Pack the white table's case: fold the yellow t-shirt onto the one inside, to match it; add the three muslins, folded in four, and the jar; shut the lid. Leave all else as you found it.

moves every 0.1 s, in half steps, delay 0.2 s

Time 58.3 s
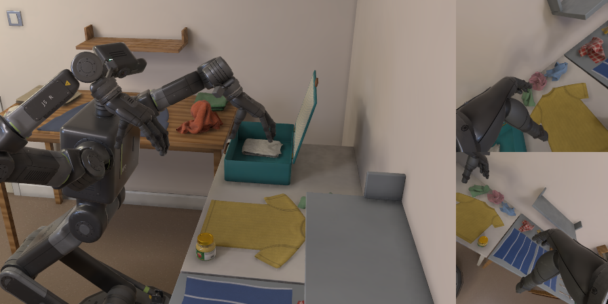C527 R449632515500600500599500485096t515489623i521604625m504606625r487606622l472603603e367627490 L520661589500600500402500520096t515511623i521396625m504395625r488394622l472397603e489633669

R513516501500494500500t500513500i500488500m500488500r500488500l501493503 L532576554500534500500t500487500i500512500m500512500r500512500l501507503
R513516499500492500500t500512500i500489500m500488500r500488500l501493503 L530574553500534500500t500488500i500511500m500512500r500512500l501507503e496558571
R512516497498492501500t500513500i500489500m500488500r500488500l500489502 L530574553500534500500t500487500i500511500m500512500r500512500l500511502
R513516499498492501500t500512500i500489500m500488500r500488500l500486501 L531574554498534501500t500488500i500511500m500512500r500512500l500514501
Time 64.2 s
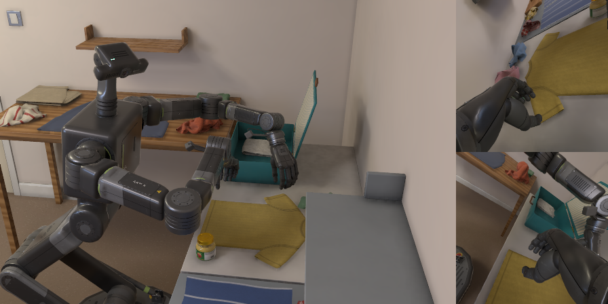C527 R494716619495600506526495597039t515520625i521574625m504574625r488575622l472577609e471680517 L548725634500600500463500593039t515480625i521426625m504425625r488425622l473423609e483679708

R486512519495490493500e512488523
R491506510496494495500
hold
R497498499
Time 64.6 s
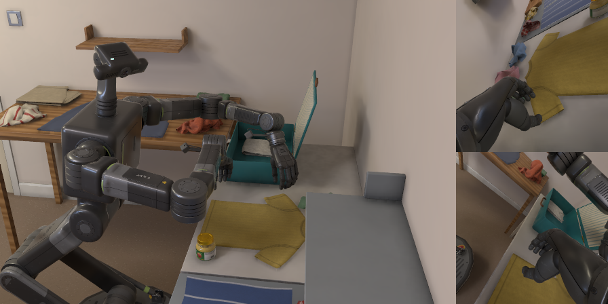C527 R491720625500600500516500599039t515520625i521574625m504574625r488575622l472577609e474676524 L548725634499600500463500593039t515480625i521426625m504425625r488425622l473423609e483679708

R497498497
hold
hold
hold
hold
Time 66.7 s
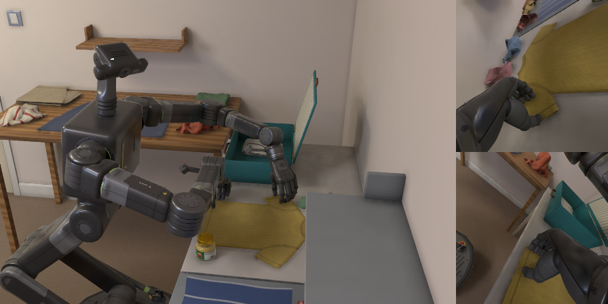C527 R489739624500600501516499599039t515520625i521574625m504574625r488575622l472577609e472687523 L548739631500600500462501593039t515480625i521426625m504425625r488425622l473423609e483685706

hold
hold
R499502496t500506500i500496500m500495500r500495500l500495500 L499502498t500494499i500504500m500505500r500505500l500505500
R498500494 L500502496t500494500
R497500493i500496500m500495500r500495500l500495500 L500502494i500504500m500505500r500505500l500505500
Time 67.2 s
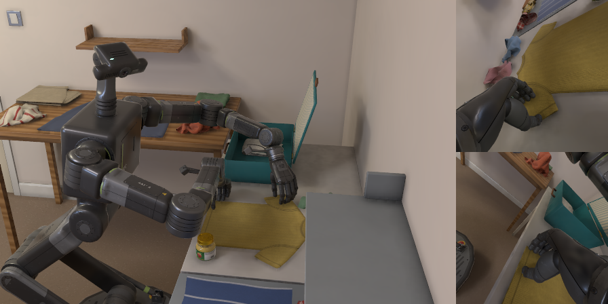C527 R489739624500600501516500599039t515520625i521574625m504574625r488575622l472577609e472687524 L548739631500600500462501592040t515480625i521426625m504426625r488425622l473423609e483685706

R497502493t500506499i500496500m500495500r500495500l500495500 L500502494t500496500i500504500m500505500r500505500l500505500
R497502493t500506499i500496500m500495500r500495500l500495500 L500502494t500495500i500504500m500505500r500505500l500505500
R496502491i500496500m500495500r500495500l500495500 L500502494t500495500i500504500m500505500r500505500l500505500
R496500491i500496500m500495500r500495500l500495500 L500502494t500494500i500504500m500505500r500505500l500505500
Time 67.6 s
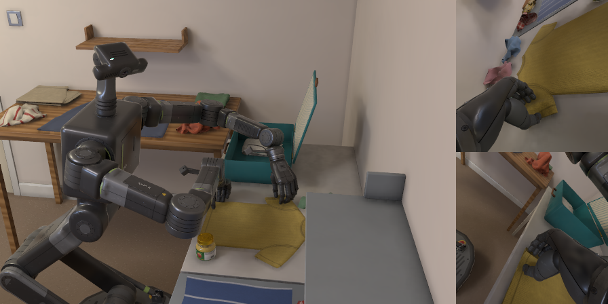C527 R489739623500600500516500599028t515525625i521569625m504568625r488568622l472571609e472687523 L548739630500600500462500593030t515476625i521431625m504432625r488432622l472429609e484685705

R497500493t500503500i500496500m500495500r500495500l500495500 L500502494t500494500i500504500m500505500r500505500l500505500
R497500493i500496500m500495500r500494500l500495500 L501502493t500494500i500504500m500505500r500505500l500505500
R497500493t500502501i500496500m500495500r500494500l500495500 L501502493t501494499i500504500m500505500r500505500l500505500
R497500493t500503501i500495500m500495500r500494500l500494500 L500502494t501493499i500504500m500505500r500505500l500505500
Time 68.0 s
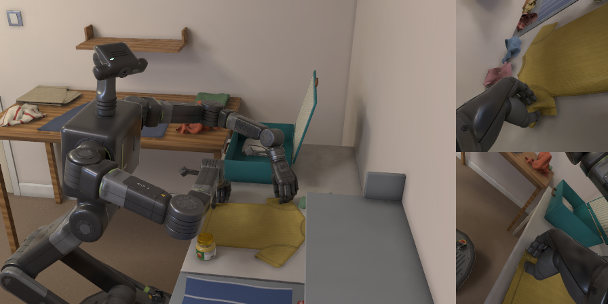C527 R489740622500600501516499599017t515530624i521564625m504561625r488562622l472564609e471687521 L548739629500600500462501592019t514471625i521436625m504438625r488438622l472436609e484685704

R497500493t500503500i500495500m500495500r500494500l500494500 L500502494i500504500m500505500r500505500l500506500
R496500491t500504500i500495500m500495500r500494500l501494500 L500502494t500496500i500504500m500505500r500506500l500506500
R496502491t500505500i500495500m500494500r500494499l501494500 L500502494t500496500i500504500m500505500r500506500l501506500
Ri500495500m500494500r500494499l500494500 Lt500496500i500504500m500505500r500506500l501506500
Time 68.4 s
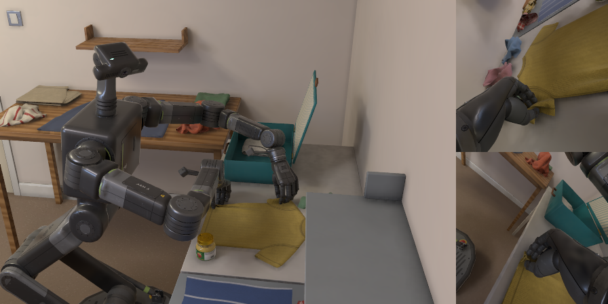C527 R489739621500600501516499599007t515534624i521558625m504555626r487554622l472557609e471687520 L549739628500600499462501593006t515464624i521442625m504444625r488444622l472443609e485685703

Rt500505500i500494500m500494500 Lt500494500i500505500m500506500r500505500
Rt500506500i500494499m500498499r500498500 Lt500493500i500505500m500506500
Rt500503499i500494498m500497498 Lt500498499i500506499m500505499
Rt501519493i499489496m501492496 Li500508498m500502498
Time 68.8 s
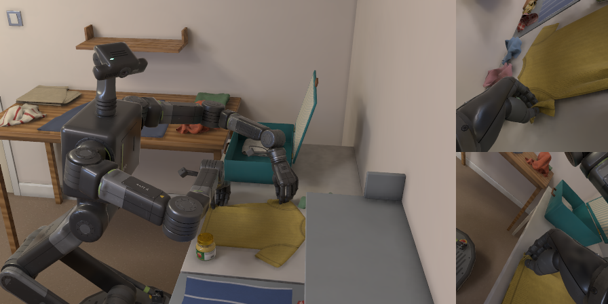C527 R489739620500600501516499599001t515536625i521554626m504551627r487547621l472550610e470687520 L549739627500600499462501593001t515463625i521445626m504449626r487452622l473450610e485686703

Rt504533484i498481492m501487494 Lt502479493i499510496m501507496
Rt506543476i497476488m502484492 Lt504463484i498516492m501511494
Lt506453475i497522488m501514492
Ri498476488m504487493
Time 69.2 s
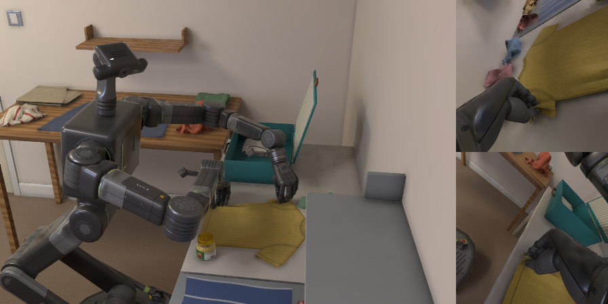C527 R489739620500600501516499599000t515537625i521552626m503550626r487547622l472549609e470687520 L549739627500600499462501593000t515465626i521449626m504450626r488453622l473451609e485686703

Li496524488m502513493
Rt505543476 Lt505458476
Ri497475488
Lm500514492
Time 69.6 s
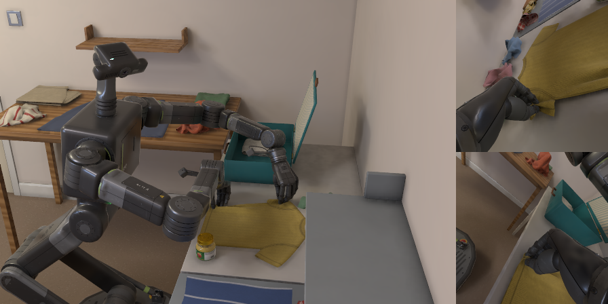C527 R489739620500600501516499599000t516538625i521552626m502548626r487547622l472549609e470687519 L549739627500600499462501592000t516460625i522447626m505450626r488453622l473451609e485686703

Rt504537480i497478490m503491494r500503501l500502500
R497502503t501516492i499495497m502504498r500508500l498511501
R498502505t499489500i499514500m501523502r499526502l499523501
R498502505t499479500i499520500m501520500r499524500l501523500
R500500504t500476501i499520499m501516499r501516499
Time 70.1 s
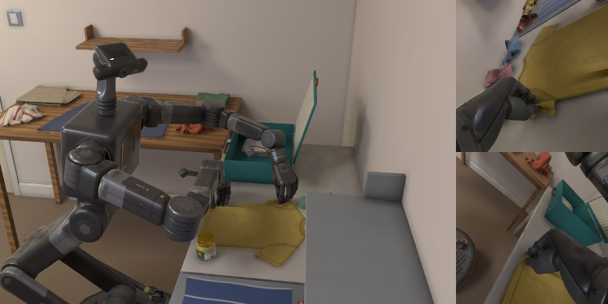C527 R489739620500600501516499599000t516539625i522553626m503550626r487550622l471553610e470687520 L549739627500600499462501593000t516460625i522446626m503452626r488453622l473451609e485686703

R500500504t500481499i499517497m501516498r501506498l502507499
R500500504t500488499i500510498m501510499
R500500504t500492499i500501500m500502500r500501500
R498500505t500496500i501496502m500497501
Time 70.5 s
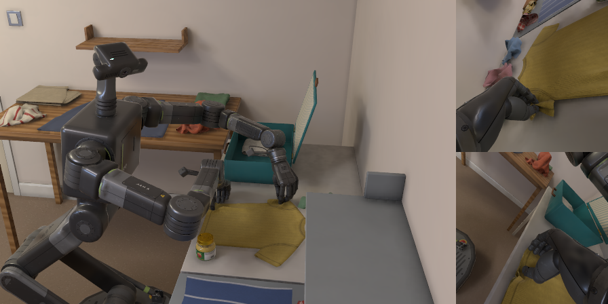C527 R489740621500600501516499599041t515518624i520575625m504573625r487574622l472575610e471688521 L549739627500600499462501593000t516460625i522446626m503452626r488453622l473451609e485686703

R498500505t500499500
R498498505t500502500
R500498506t500504501i500499500
R500498506t500506501e505494507
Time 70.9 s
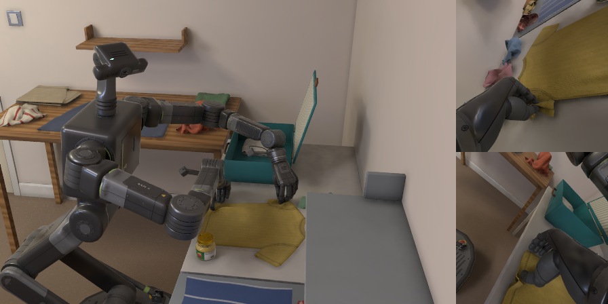C527 R489740622500600500516500599049t515511623i521576626m504575625r487575621l473577610e471688522 L549739627500600499462501593000t516460625i522446626m503452626r488453622l473451609e485686703

R500500504t500506501
R500494504t500506500
R499482503t500505500
R499478503t500504500
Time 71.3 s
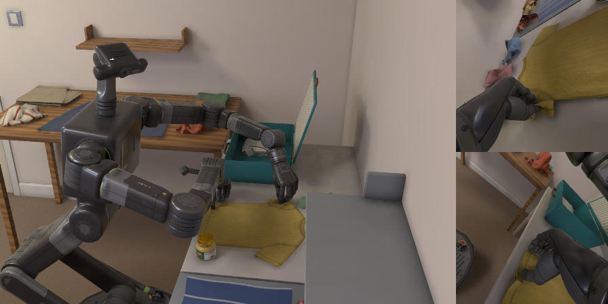C527 R489740624500600500516500599044t515515624i521575626m504575625r487575622l473577610e472687523 L549739627500600499462501593000t516460625i522446626m503452626r488453622l473451609e485686703

Rt500501500
hold
Rt500499500
hold
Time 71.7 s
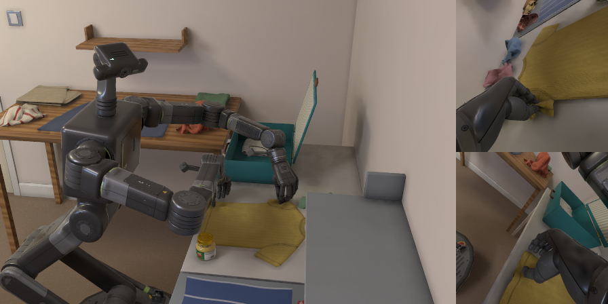C527 R489737624500600501516499599039t515520624i521575626m504575625r487575622l473577610e473686524 L549739627500600499462501593000t516460625i522446626m503452626r488453622l473451609e485686703

Rt500502500i500496500m500497500r500497500l500499500
R501498502t500505500i500494500m500492500r500495500l500493500
R504498505i500494500m500495500r500495500l500490500
R505498507t500504500i500494500m500495500r500495500l500497500
R504498505t500504500i500495500m500496500r500495500l500497500
R501500504t500504500r500496500
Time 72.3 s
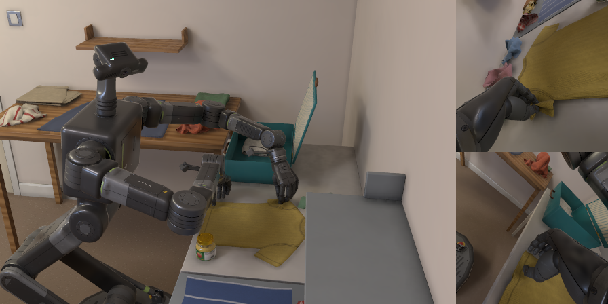C527 R490737625500600501516499599030t515524624i521569626m504569625r487570621l473570610e473686524 L549739627500600499462501593000t516460625i522446626m503452626r488453622l473451609e485686703

R501500502t500501500m499500500
R500504500t501508498i500495498m500498499
R500506500t500502500i500500499m500499500
R497512499t500505499i500498499 Lt505458476
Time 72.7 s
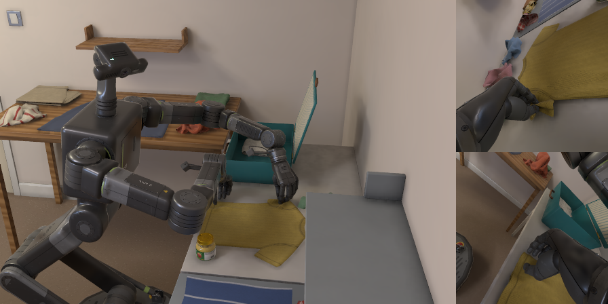C527 R491737626500600501516499599022t515527624i521564626m504565625r488565621l473568610e473686525 L549739627500600499462501593000t516460625i522446626m503452626r488453622l473451609e485686703

R497514499t500509497i499496499m500498499
Rt500498501i500502501m499500500
Rm500501500
Rm500501501
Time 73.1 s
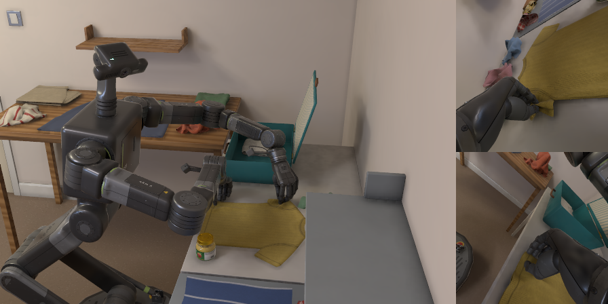C527 R490739626499600501515500599013t515534623i521561624m504564625r488565621l473567610e473687526 L549739627500600499462501593000t516460625i522446626m503452626r488453622l473451609e485686703

Rt499495501
R499502498t499495501
hold
Rt500502500i500497500m500496500r500497500l500496500
R499502496t500504500i500495500m500495500r500495500l500494500
Rt500504500i500495500m500495500r500495500l500494499
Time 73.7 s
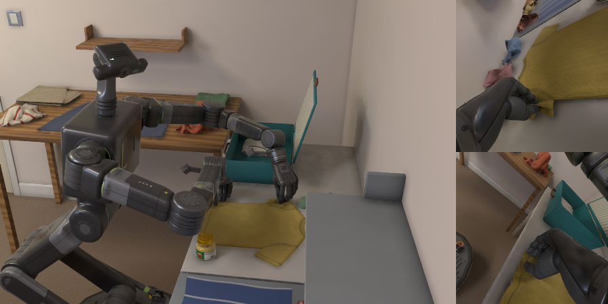C527 R491740626500600501516499599019t515530624i521564625m504564625r488565621l473567610e473687526 L549739627500600499462501593000t516460625i522446626m503452626r488453622l473451609e485686703

R498502494t500505500i500495500m500494500r500495500l500494499
Rt500504500i500495500m500494500r500495500l500494500
R498502494t500505500i500494500m500494500r500495500
Rt500505500i500494500m500494500r500495500l500495500
